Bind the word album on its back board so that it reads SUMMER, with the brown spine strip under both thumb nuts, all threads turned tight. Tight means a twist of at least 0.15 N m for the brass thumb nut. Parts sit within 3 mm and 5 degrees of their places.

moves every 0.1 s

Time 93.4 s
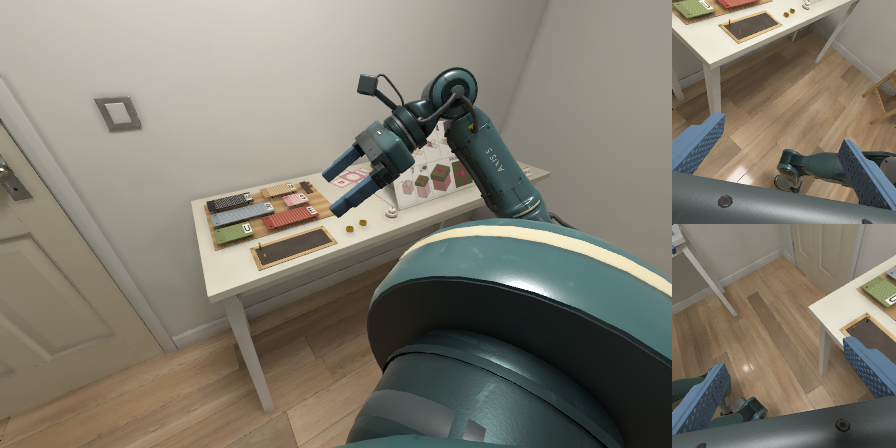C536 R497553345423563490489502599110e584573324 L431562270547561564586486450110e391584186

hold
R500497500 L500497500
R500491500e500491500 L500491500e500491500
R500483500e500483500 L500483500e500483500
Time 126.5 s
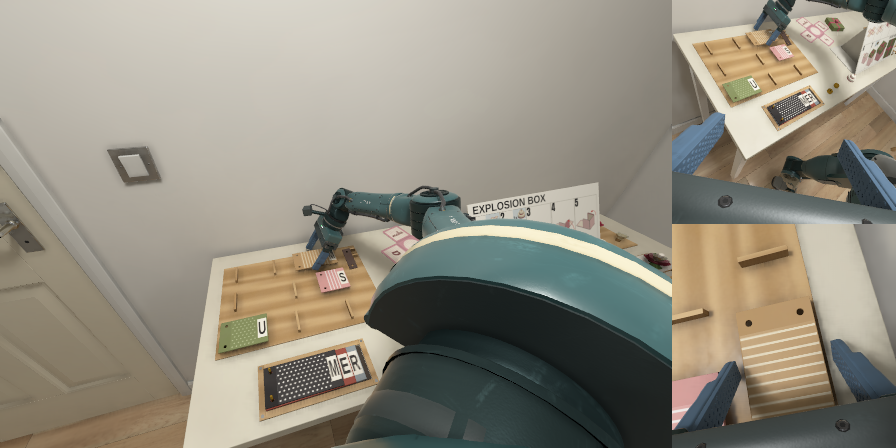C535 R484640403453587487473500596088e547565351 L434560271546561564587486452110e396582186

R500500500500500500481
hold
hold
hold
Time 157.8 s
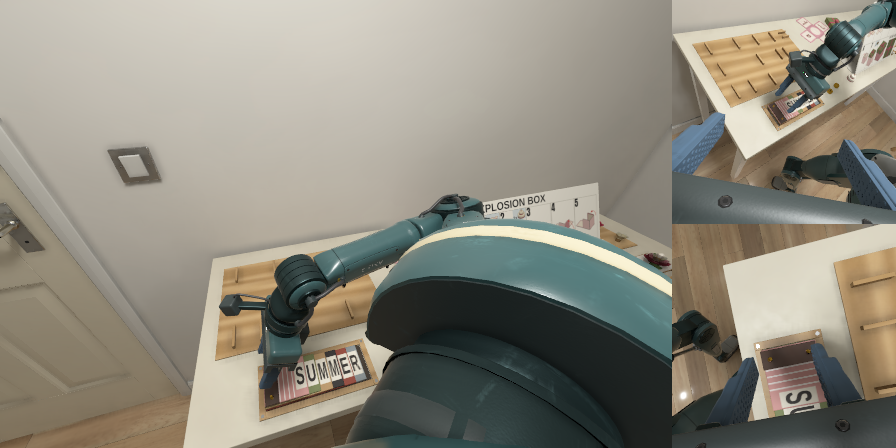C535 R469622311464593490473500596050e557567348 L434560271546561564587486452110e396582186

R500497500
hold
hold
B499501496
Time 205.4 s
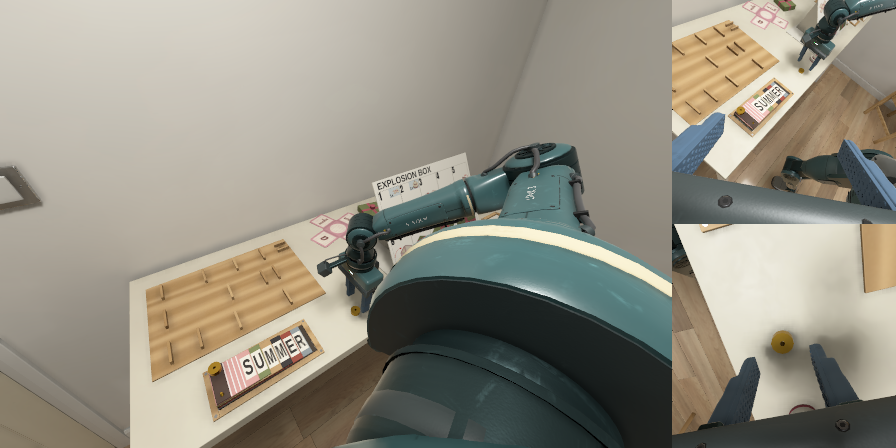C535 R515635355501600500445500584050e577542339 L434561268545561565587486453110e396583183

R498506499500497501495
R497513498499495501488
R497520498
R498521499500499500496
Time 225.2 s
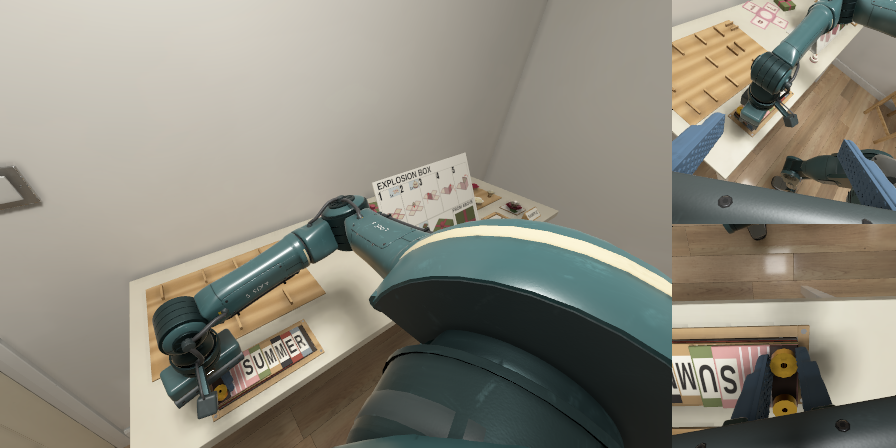C535 R446638304500600500423500436024e507567346 L434561268545561565587486453110e396583183

R500500500500555500500
R500500500500554500500
R500500500500554500500
R500500500500555499500
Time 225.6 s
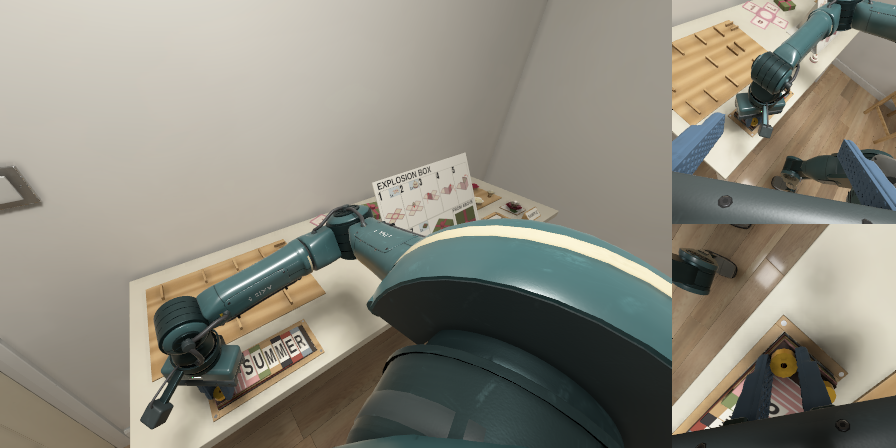C535 R447638304500600500401500511024e509572345 L434561268545561565587486453110e396583183

R500500500500555499500
R500500500500555500500
R499500500500555500500
R499500501500554499500
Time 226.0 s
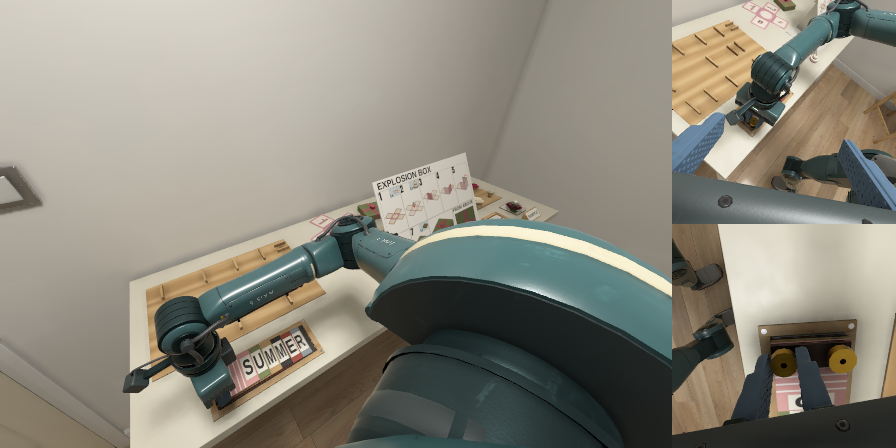C535 R447638304500600500439501579024e510576343 L434561268545561565587486453110e396583183

R499500501500554499500
R500500500500555500500
R500500501501555500500
R500500501500555500500
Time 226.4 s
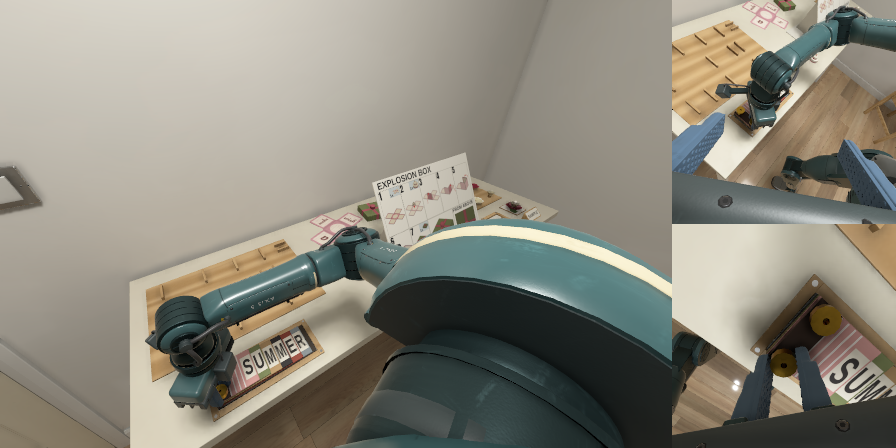C535 R447638304500600499515500599024e512581341 L434561268545561565587486453110e396583183

R499500501500555500500
R499500501501554500500
R499500501501554500500
R499500501500555500500e502510494
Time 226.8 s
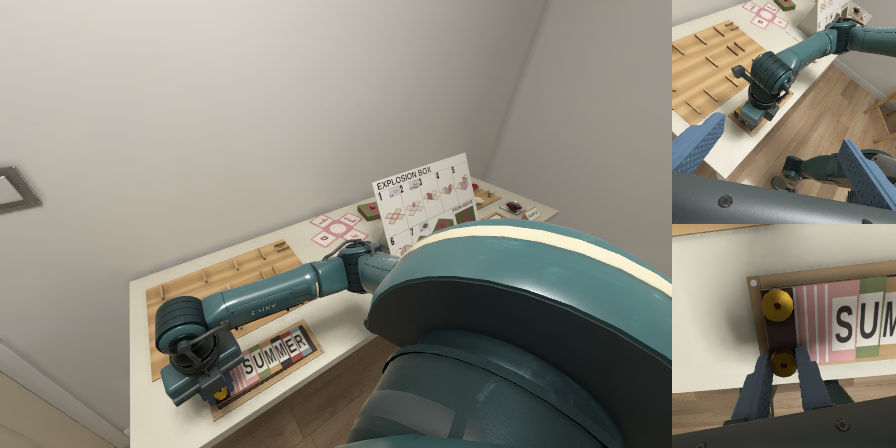C535 R447637306500600500576500565024e514585339 L433559271546561564586486451110e394581186

R499500501500555500500
R500500501500555500500
R500500502500555500500
R500500502500554500500
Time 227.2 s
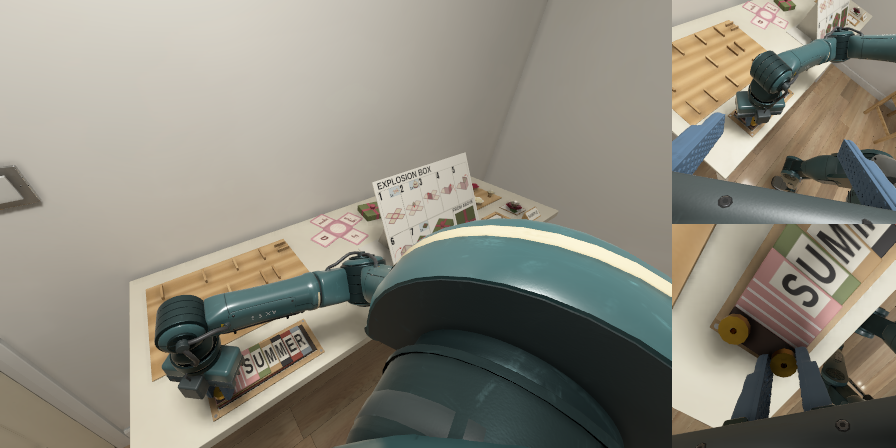C535 R447637306501600499599499489024e515590336 L433559271546561564586486451110e394581186

R499500501501554500500
R499500502501551500500
R499500502500533500500
hold
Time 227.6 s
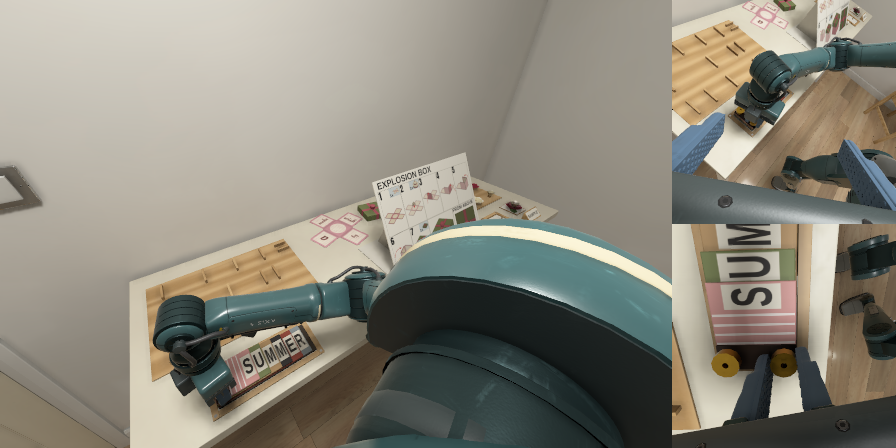C535 R447637306501600499570499429024e516596331 L433559271546561564586486451110e394581186

hold
hold
R500500501501500501510
hold
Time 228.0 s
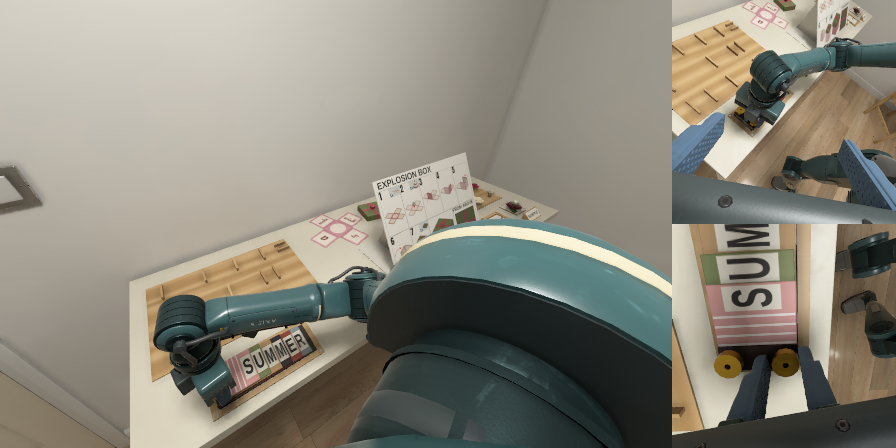C535 R447637306500600500569500428033e516596331 L433559271547561564586486451110e394581186

hold
hold
R500500500500488500500
R500500500500467500500
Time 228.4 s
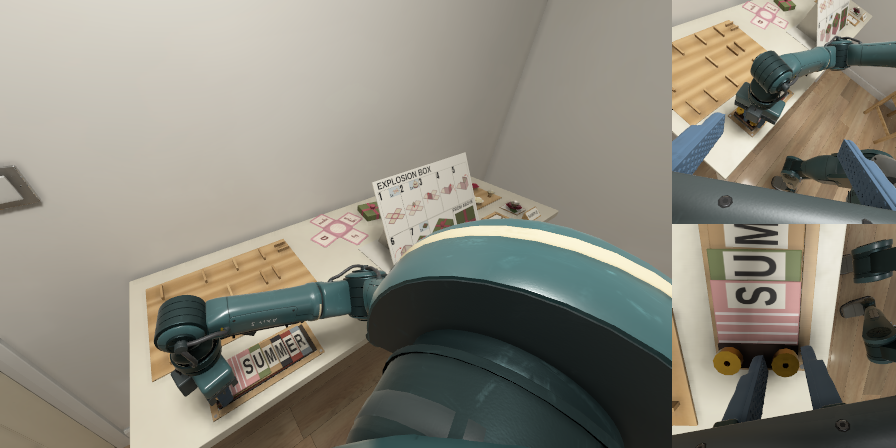C535 R447638304500600500579500439034e515597330 L434561268545561565587486453110e396583183

R500500500500452500500
R499500499500447500500
R500500500500447500500
R500500500500447500500
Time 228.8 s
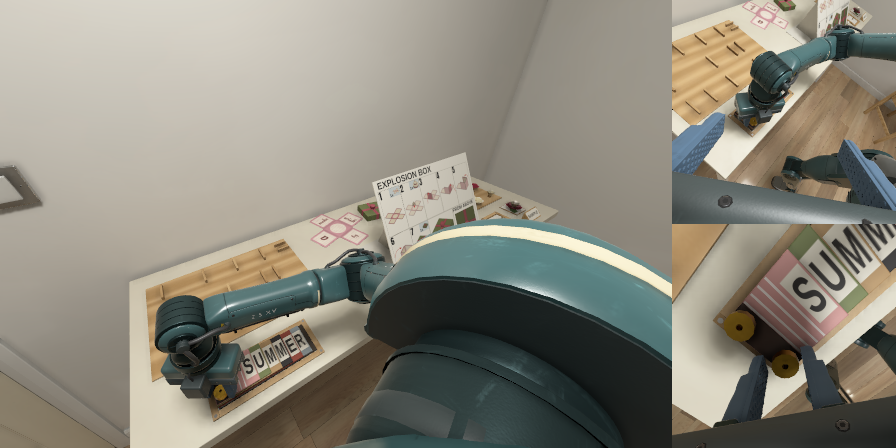C535 R446638304500600500600500502034e514591335 L434561268545561565587486453110e396583183

R500500499499447500500
R500500499499447500500
R500500500500447500500
R500500500500447500500
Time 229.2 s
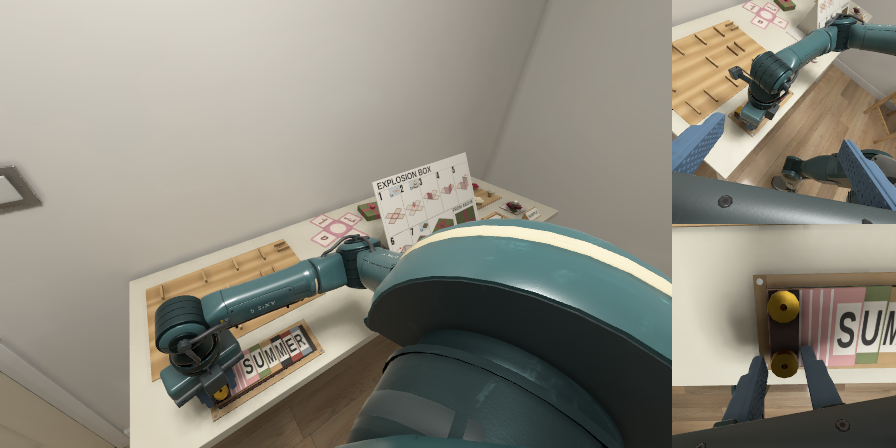C535 R446638304501600500569500572034e513585339 L434561268545561565587486453110e396583183

R500500500500447500500
R500500500500447500500
R500500500500447500500
R500500500499447500500
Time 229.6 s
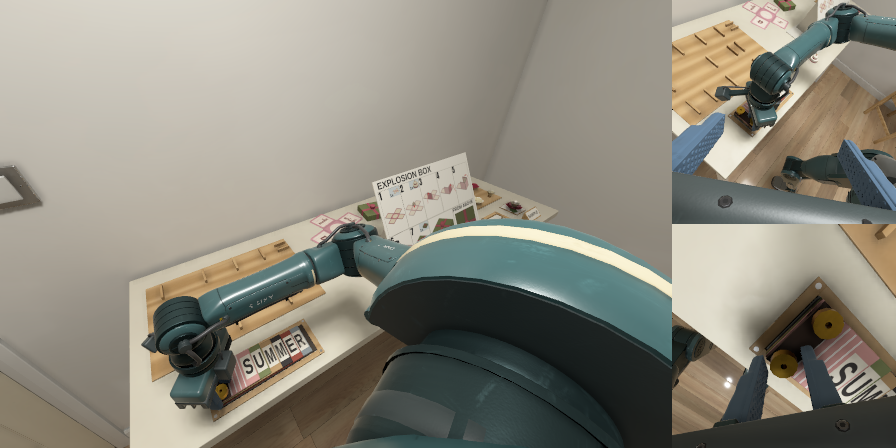C535 R446638304501600500489500599034e511580342 L434561268545561565587486453110e396583183

R500500500499447500500
R500500500500447501500
R500500499500446501500
R500499499500447500500
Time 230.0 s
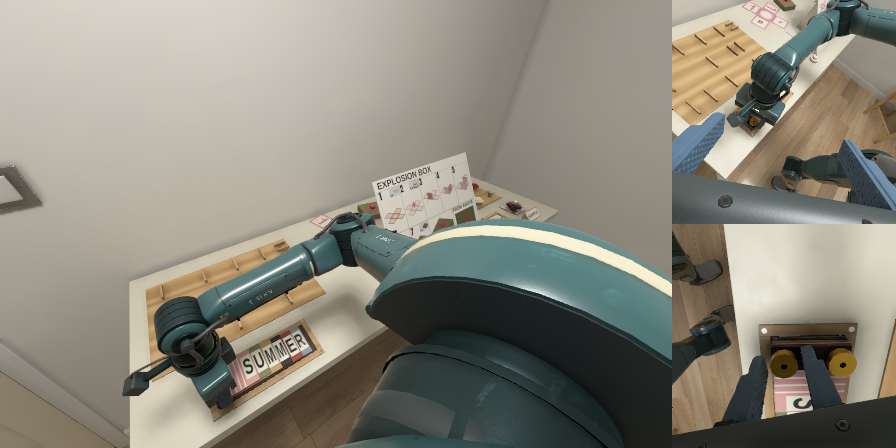C535 R447638304500600500428500569034e510575344 L434561268545561565587486453110e396583183

R500499500500447500500
R500500500499447500500
R500500500499447500500
R500500500500447500500
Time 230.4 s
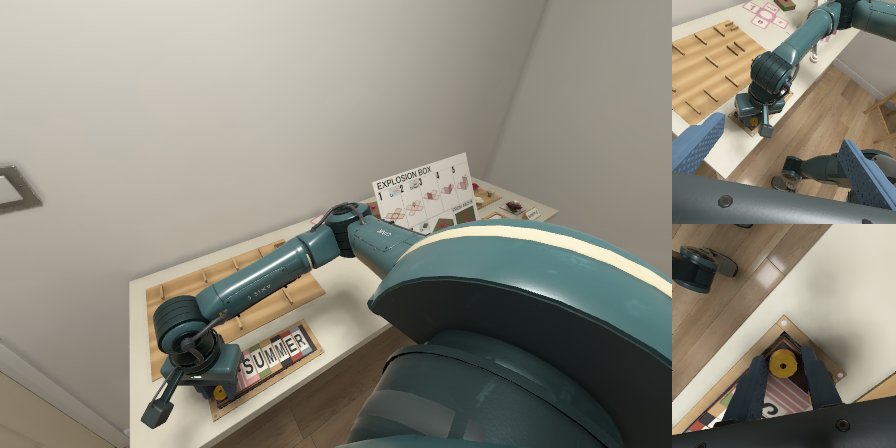C535 R446638304500600500401500489034e508571345 L434561268545561565587486453110e396583183

R500500500500447500500
R500500500500447500500
R500500500500447500500
R500500499500447500500
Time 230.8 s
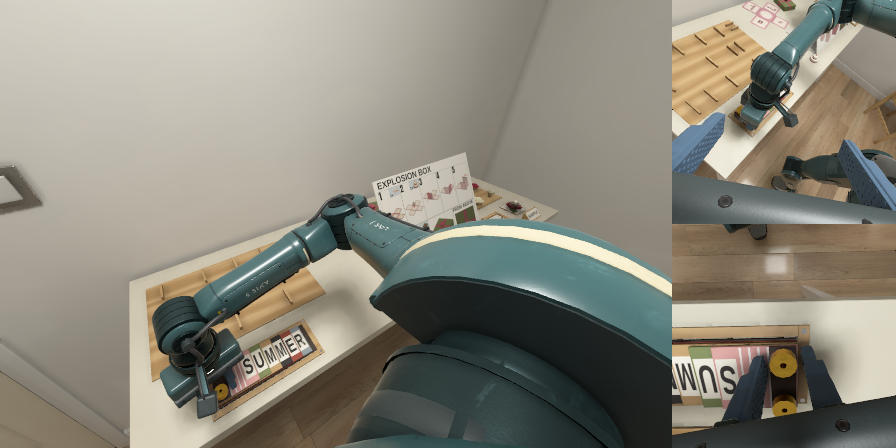C535 R446638304501600500438500422034e506567346 L434561268545561565587486453110e396583183

R500500499499455500500
R500500500499468500500
R500500501500482500500
hold
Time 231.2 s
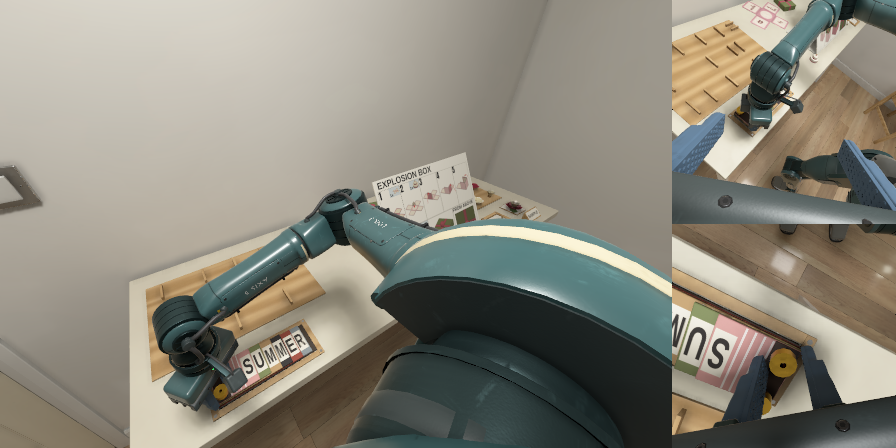C535 R446638304501600500474500403034e506564346 L434561268545561565587486453110e396583183

R500500500500498500500
hold
R500500500500500500484
hold
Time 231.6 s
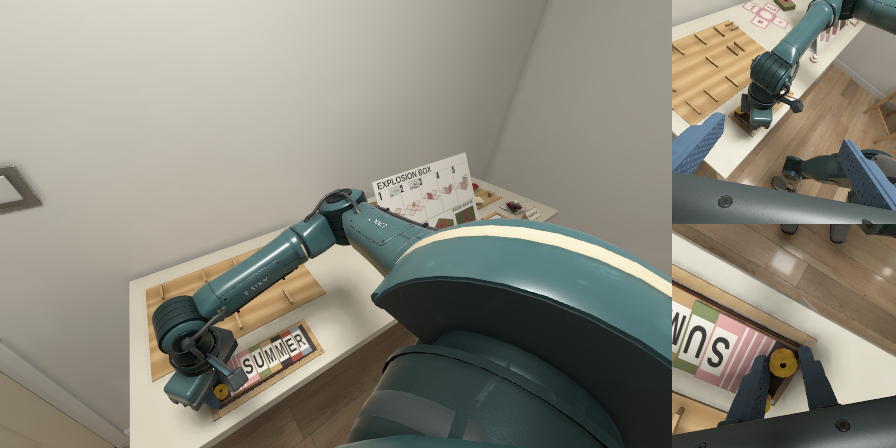C535 R446638304501600500475500403025e506564346 L434561268545561565587486453110e396583183

hold
hold
R500500499500512500500
R500500500500534500500
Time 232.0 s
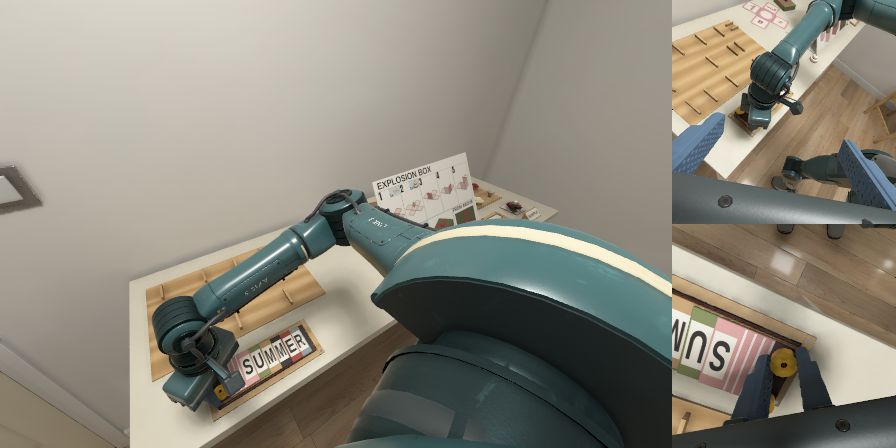C535 R446638304501600500462500407024e506565346 L434561268545561565587486453110e396583183

R500500500500549500490
R500500500500554500500
R500500500500555500500
R500500500500555499500
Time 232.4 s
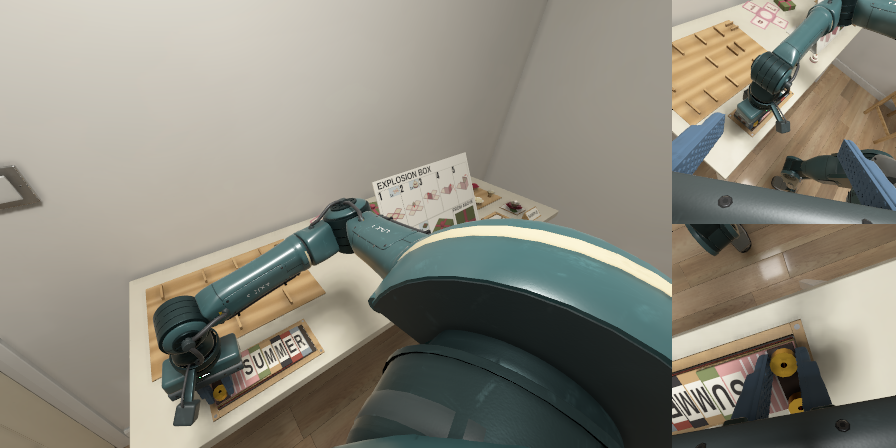C535 R446638304500600499408500462024e507569346 L434561268545561565587486453110e396583183

R500500500500554499500
R500500501501554499500
R500500501501555500500
R500500500501555500500
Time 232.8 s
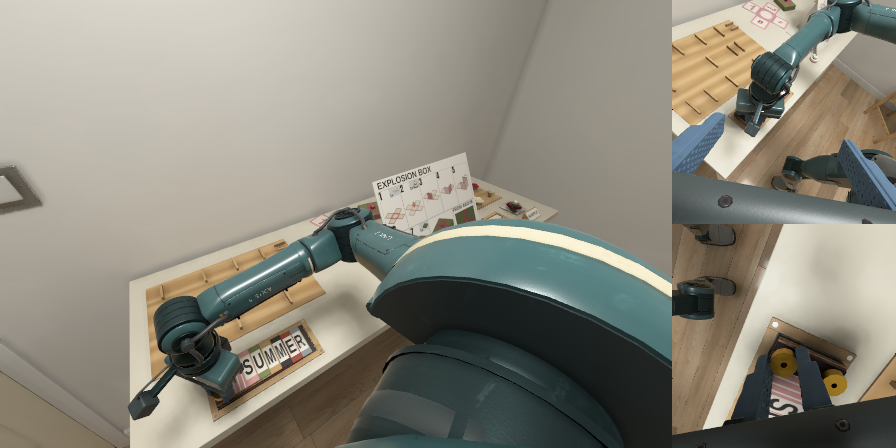C535 R447638304500600500408500540024e509573344 L434561268545561565587486453110e396583183

R500500500500555500500
R500500500500554500500
R500500500500554500500
R499500500500555500500
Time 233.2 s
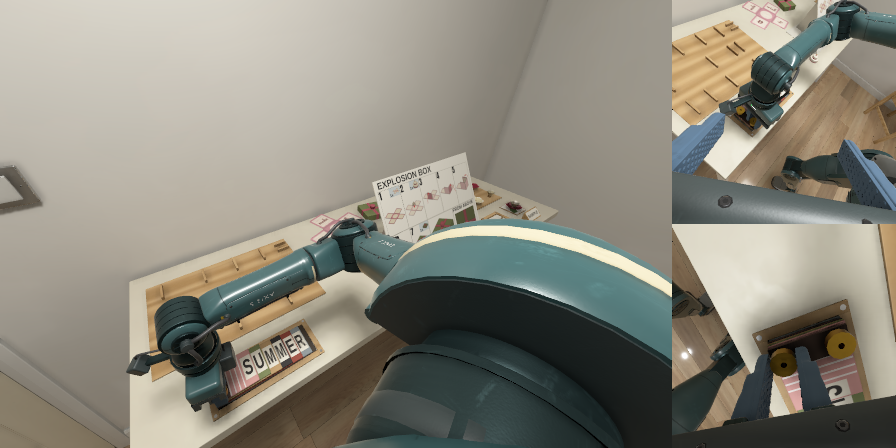C535 R447638304500600500465500594024e511578343 L434561268545561565587486453110e396583183

R499500501500555499500
R499500501500555500500
R499500501500554500500e503508496
R499500501500554500500
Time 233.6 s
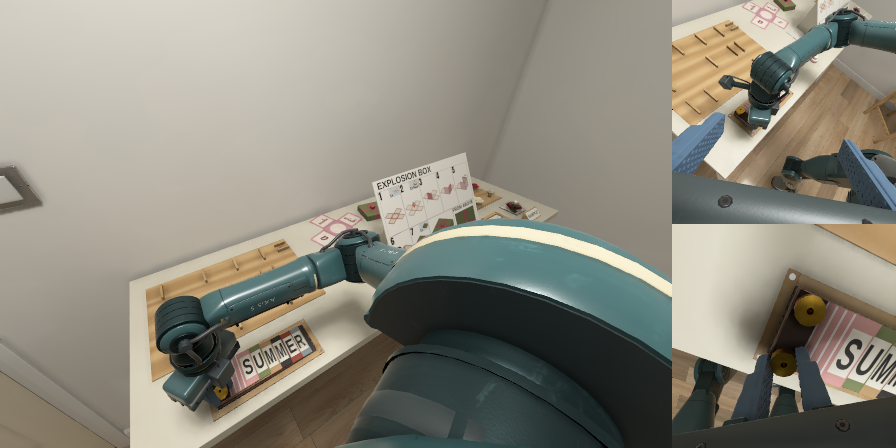C535 R447637306501600500536500593024e513581342 L433559271546561564586486451110e394581186

R499500501500555500500
R499500501501555500500
R499500502501555500500
R500500502500555500500
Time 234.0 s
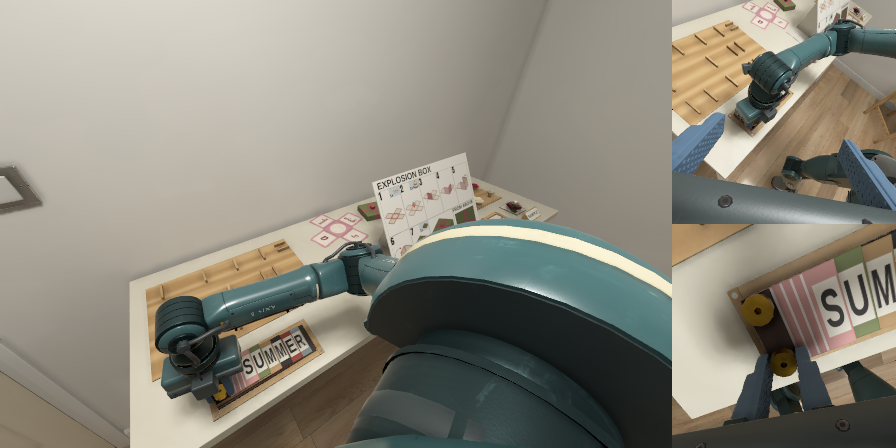C535 R447637306501600500592500539024e514586339 L433559271547561564586486451110e394581186

R500500502500555500500
R499500502501554500500
R499500502501555500500
R499500502500555500500
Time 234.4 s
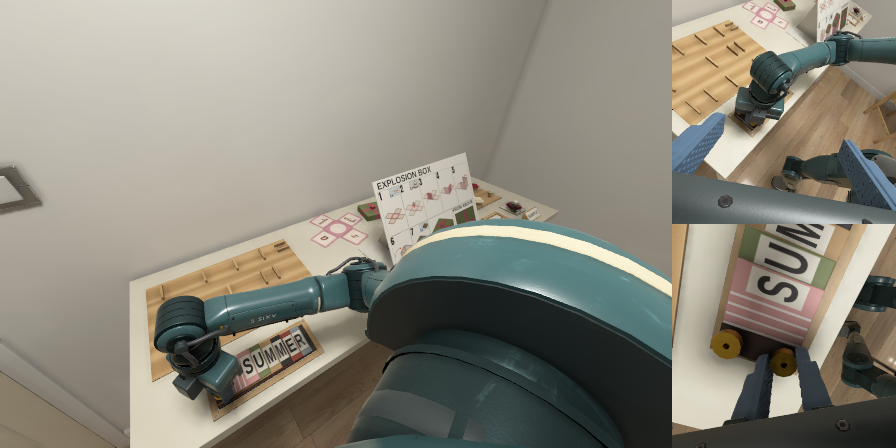C535 R447637306501600500587499451024e515592334 L433559271546561564586486451110e394581186

R499500502500543500500
R500500502500521500500
hold
hold
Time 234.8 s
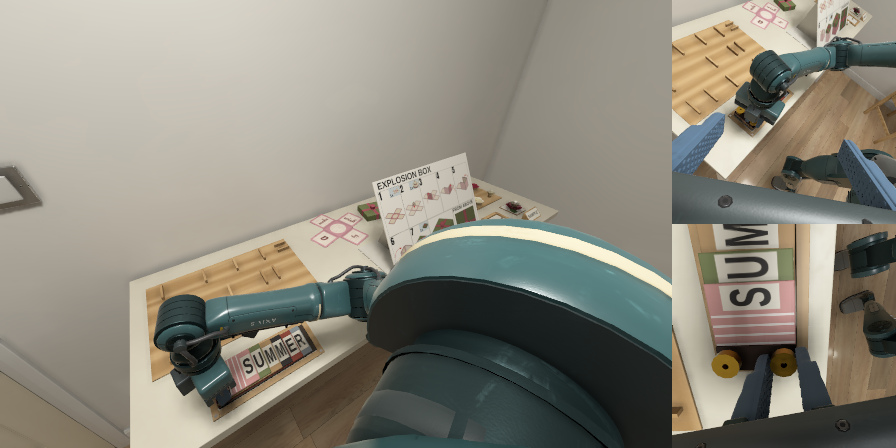C535 R447637306501600499570499428024e516596331 L433559271546561564586486451110e394581186

R500501501501500500510
hold
R500500501
hold
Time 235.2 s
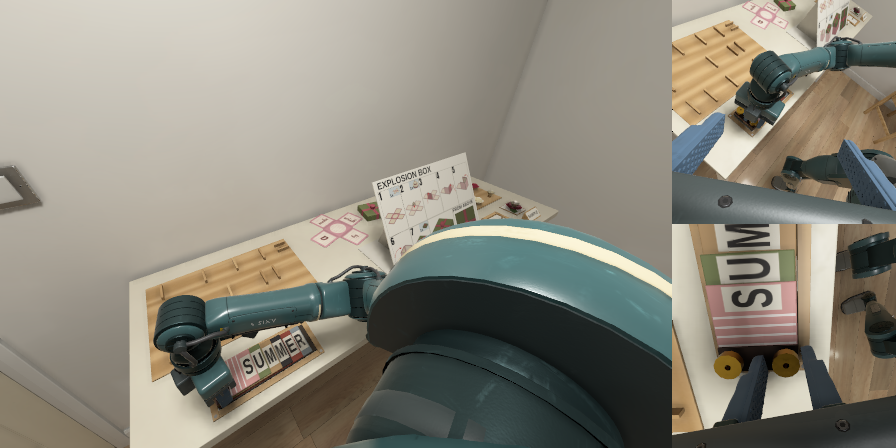C535 R447638304501600500571499429034e515597330 L434561268545561565587486453110e396583183

R500500500500496500500
R500500500500478500500
R500500500500458500500
R499500500500448501500
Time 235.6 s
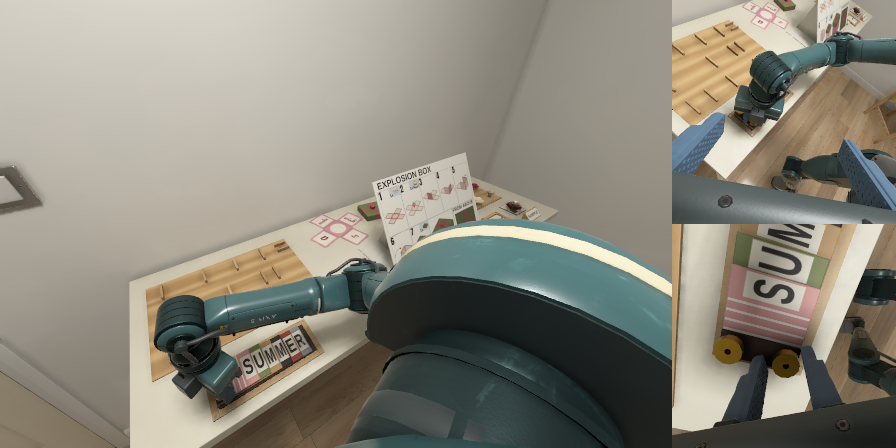C535 R446638304501600500593499464034e515594332 L434561268545561565587486453110e396583183

R500500499500447500500
R500500499500447500500
R500500499499447500500
R500500500499447500500
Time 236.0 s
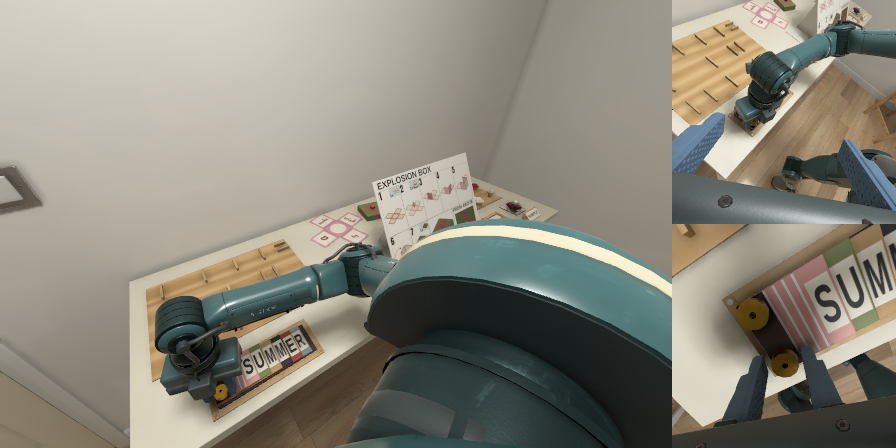C535 R446638304501600500592500540034e513588337 L434561268545561565587486453110e396583183

R500500500500447500500
R500500500500447500500
R500500500500447500500
R500500500499447500500
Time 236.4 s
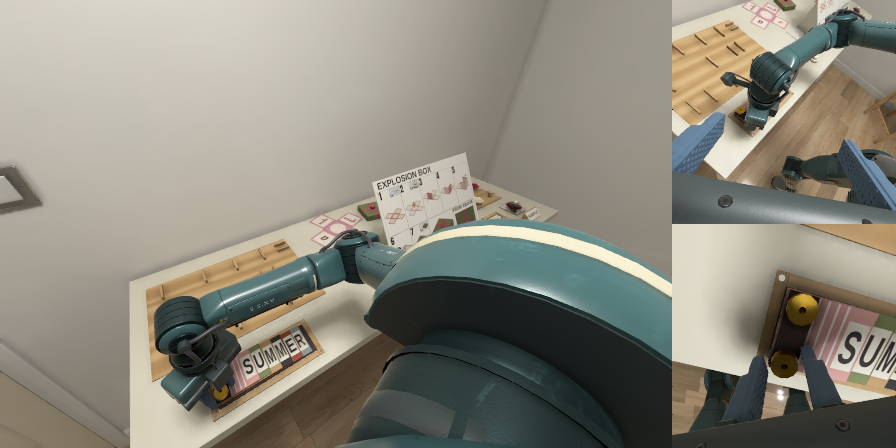C535 R446638304501600500537500593034e512583340 L434561268545561565587486453110e396583183

R500500500499447500500
R500500500500447501500
R500500499500447501500
R500500499500447500500
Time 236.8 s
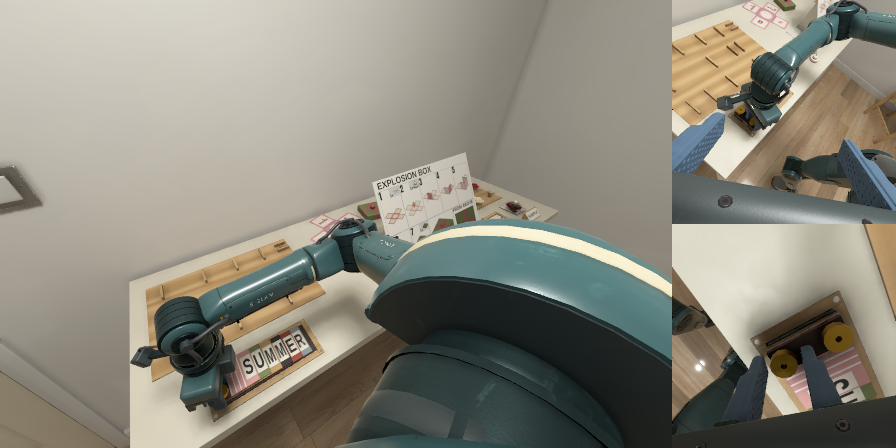C535 R446638304500600500470500595034e511578343 L434561268545561565587486453110e396583183

R500500500500447500500
R500500500499447500500
R500500500499446500500
R500500500500447500500
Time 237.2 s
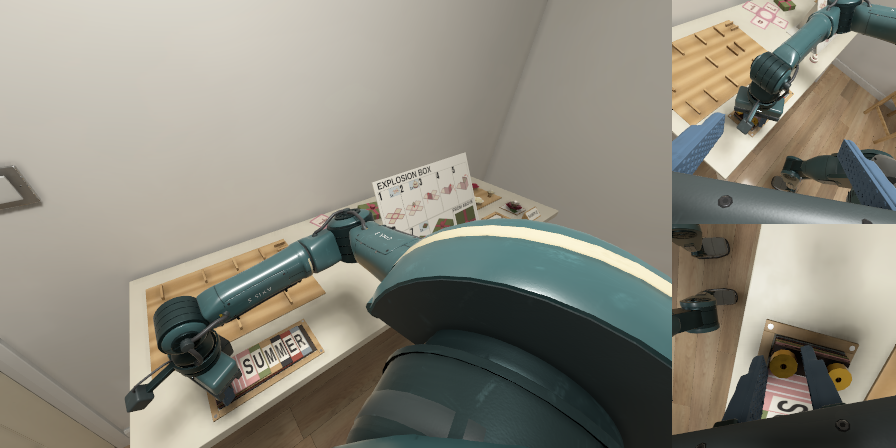C535 R446638304501600500407501537034e509573344 L434561268545561565587486453110e396583183

R500500500500447500500
R500500500500447500500
R500499500500447500500
R500500499499447500500
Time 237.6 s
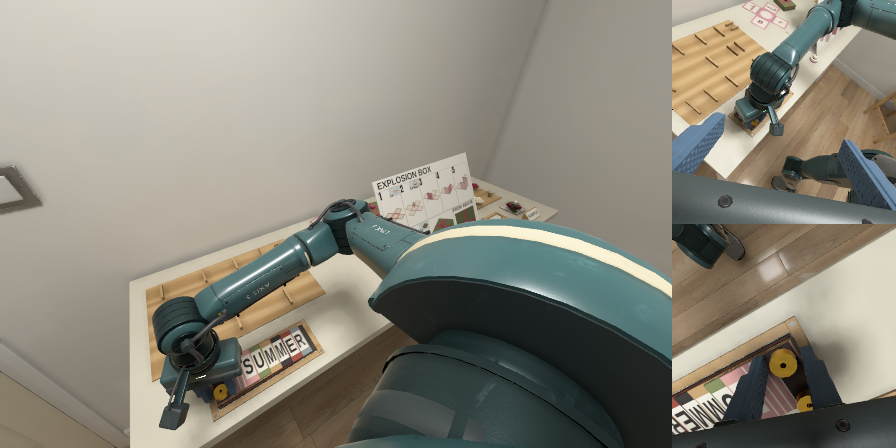C535 R446638304501600500408501461034e507569345 L434561268545561565587486453110e396583183

R500500499499447500500
R500500500500447500500
R500500500500449500500
R500500500500461500500
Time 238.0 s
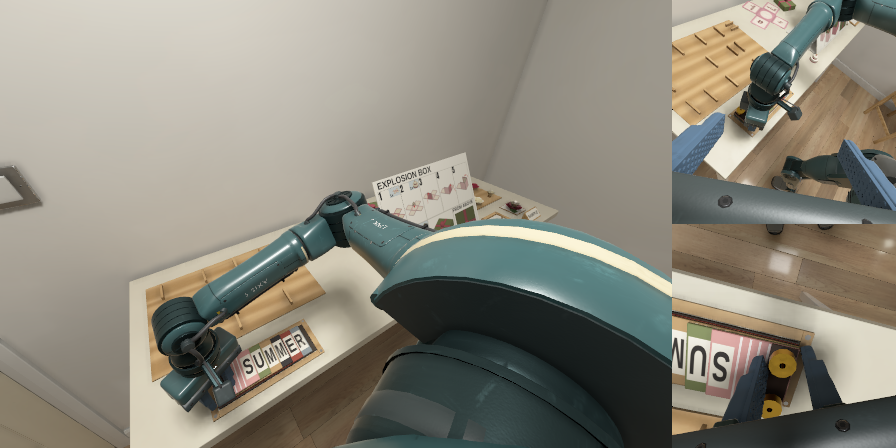C535 R446638304501600500459500409034e506565346 L434561268545561565587486453110e396583183

R500500500500475500500
R500500500499488500500
R500500500499496500500
hold
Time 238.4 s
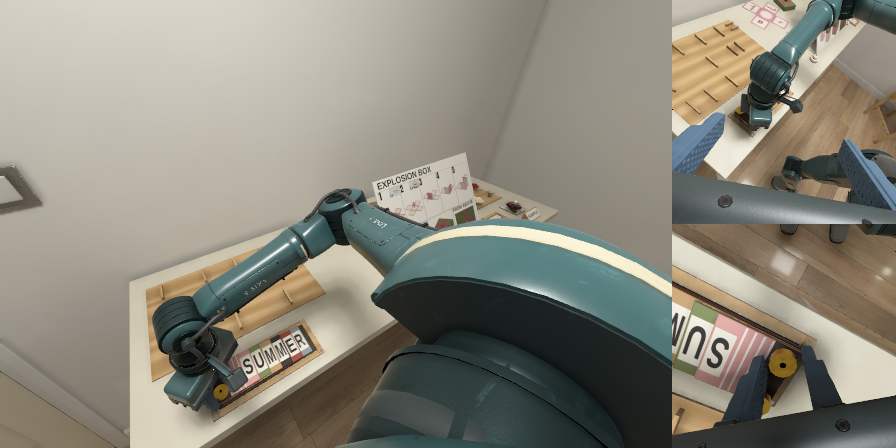C535 R446638304501600499475500403034e505564346 L434561268545561565587486453110e396583183

R500500500500500500478
hold
hold
hold
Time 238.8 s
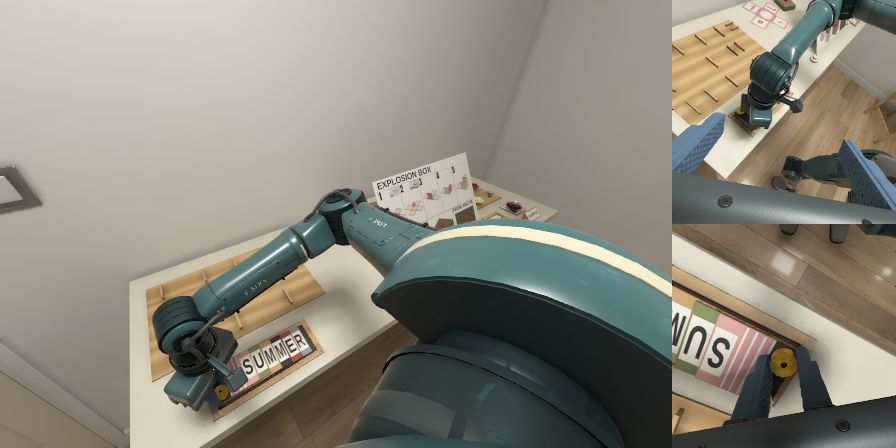C535 R446638304501600499475500403024e505564346 L434561268545561565587486453110e396583183

R500500500500504500500
R500500500500521500500
R500500500501541500500
R500500500501551500500
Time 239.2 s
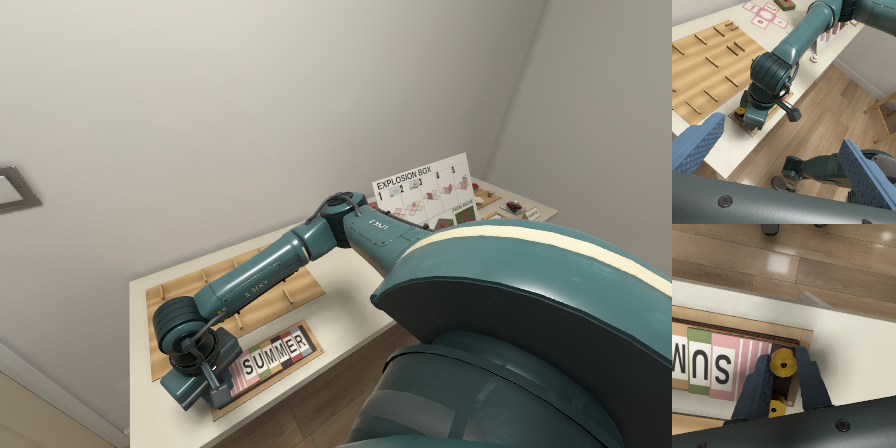C535 R446638304500600500439500421024e506566346 L434561268545561565587486453110e396583183

R500500500500552500500
R500500500500552500500
R500500500500552500500
R500500500500552499500
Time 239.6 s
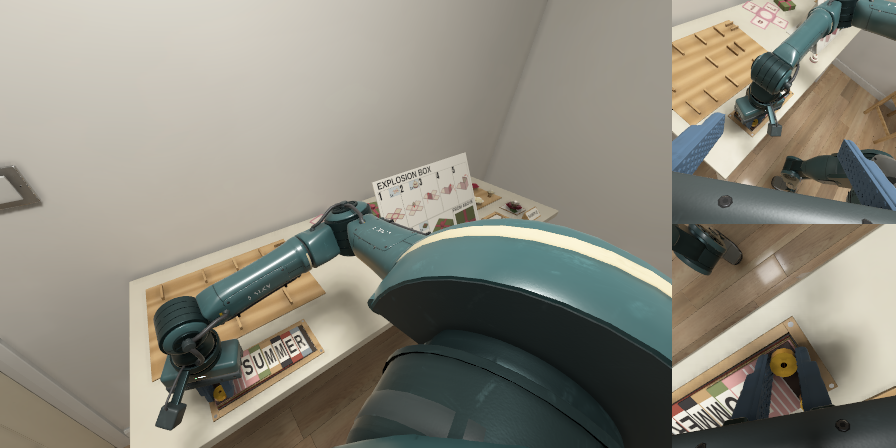C535 R446638304500600500403500476024e508570345 L434561268545561565587486453110e396583183

R500500500500552499500
R500500500500552499500
R500500500500552500500
R500500500501553500500
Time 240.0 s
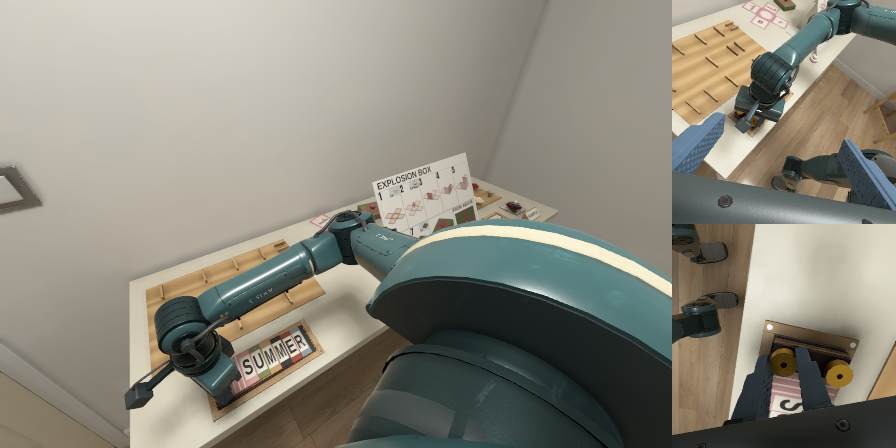C535 R447638304500600500419500558024e509574344 L434561268545561565587486453110e396583183

R500500500500552499500
R499500501500552499500e502507497
R499500501500552500500
R499500501500553500500
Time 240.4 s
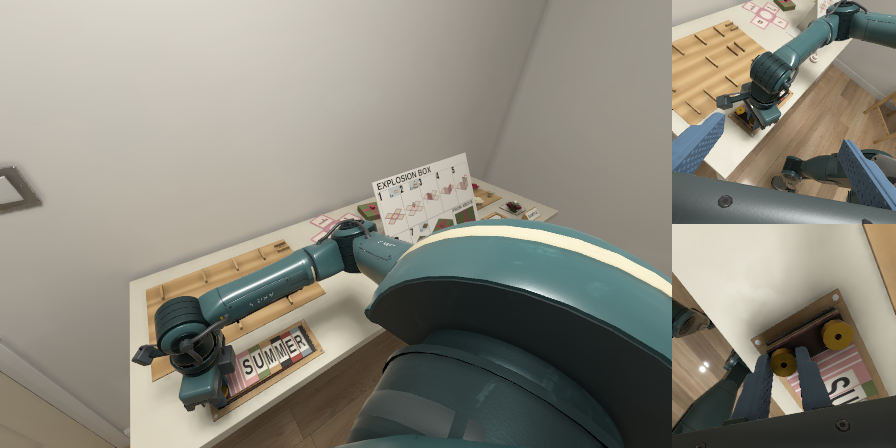C535 R447637306501600499484501599024e512577344 L433560271547561564586486451110e394581186

R500500501501553500500
R500500501501552500500
R499500501500552500500
R499500501500552500500
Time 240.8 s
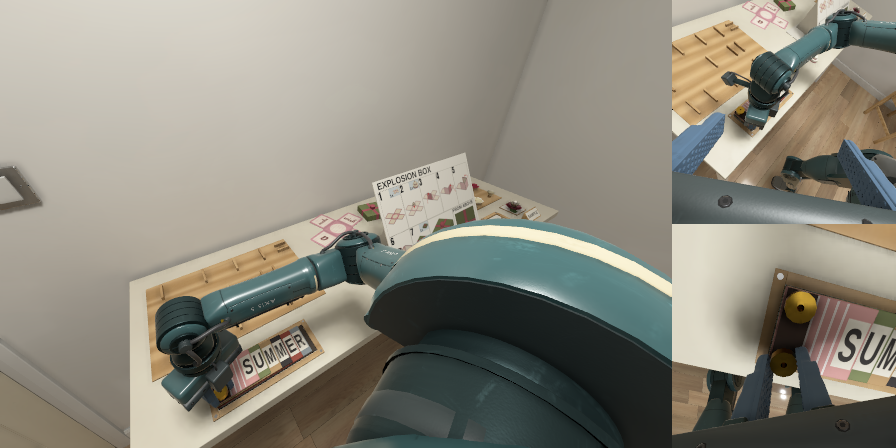C535 R447637306501600499557500582024e513582341 L433560271547561564586486451110e394581186

R499500501500552500500
R499500501500552500500
R499500501501553500500
R500500502501554500500
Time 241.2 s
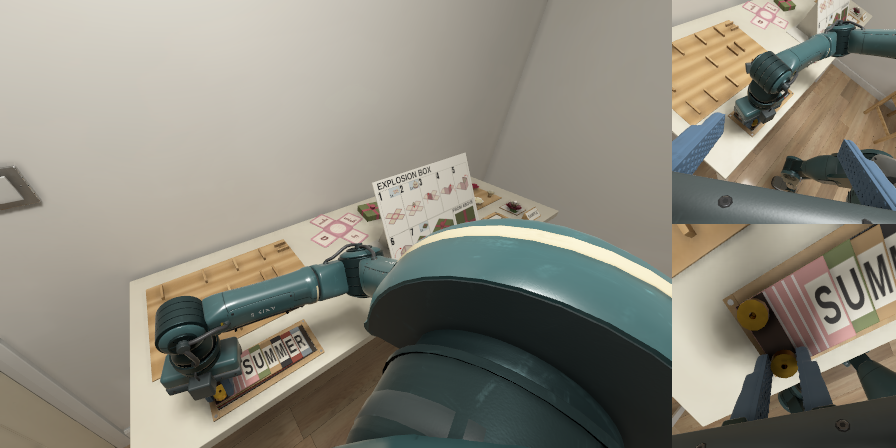C535 R446638304501600500598499521025e514588337 L434561268545561565587486453110e396583183

R501500501500551500500
R500500500500542500500
R500500499500530500500
R499500499500517500500
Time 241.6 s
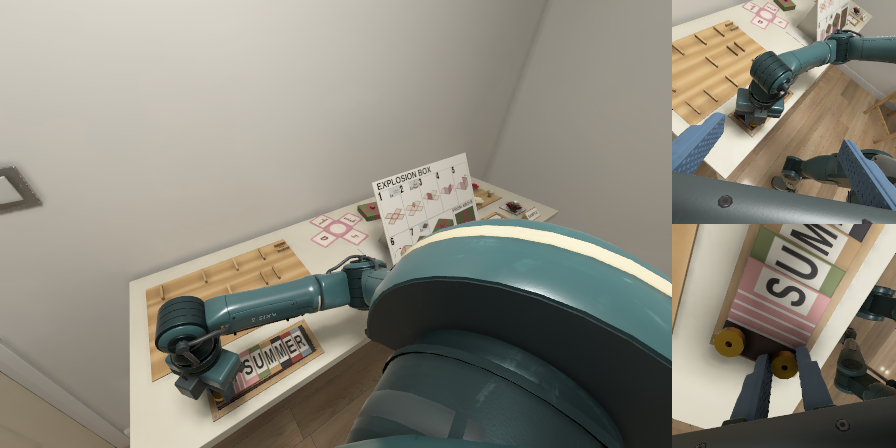C535 R447637306501600500594499466025e516592335 L433560271546561564586486451110e394581186

hold
hold
R499500500500500500512
hold
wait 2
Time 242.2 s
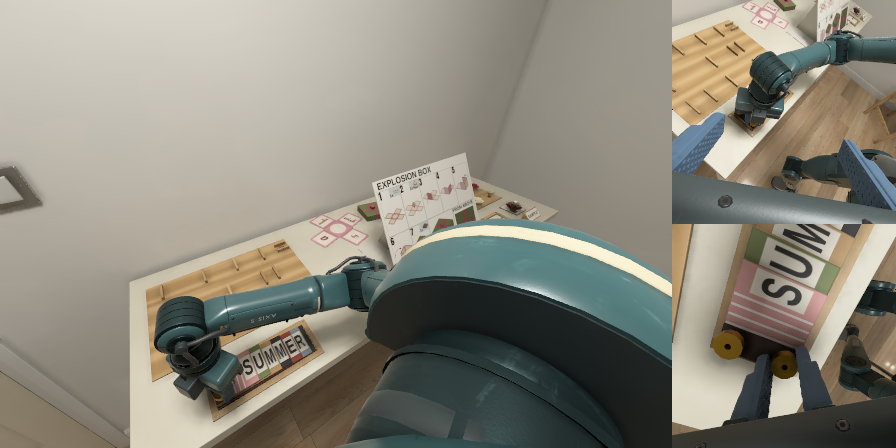C535 R447637306501600500593499463024e515592334 L433560271546561564586486451110e394581186

hold
hold
hold
hold
R500499500
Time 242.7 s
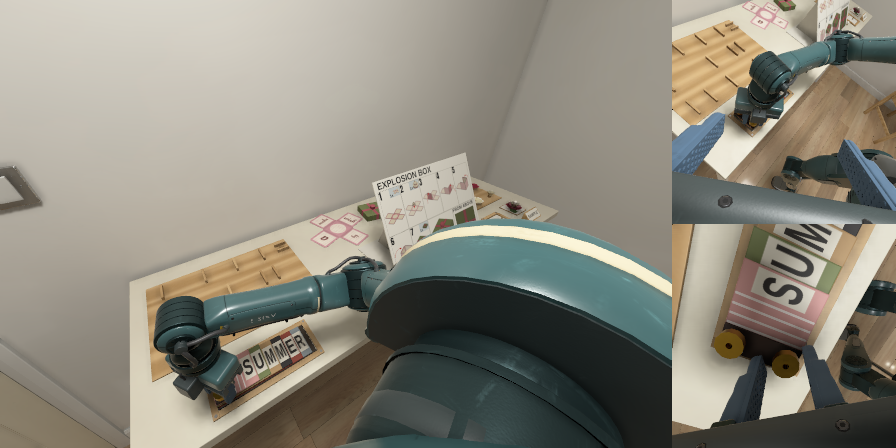C535 R446638304501600500594499465036e514594333 L434561268545561565587486453110e396583183

R501494500
R501487501500499501500
R501475503502494503500e499487511
R503464506505488505504e499475519
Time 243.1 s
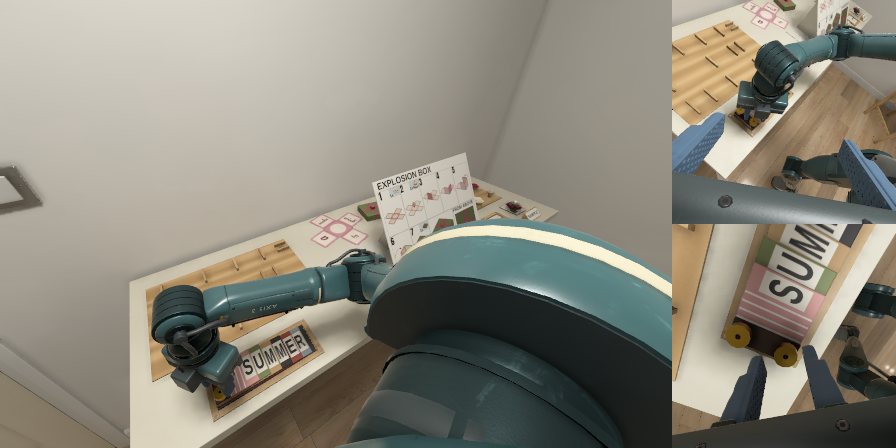C535 R447630305498600502596503471036e514591335 L434561268545561565587486453110e396583183

R507459513509481507500e507470523
R513460521511477508508
R518464528513475508500
R521468533514475508506
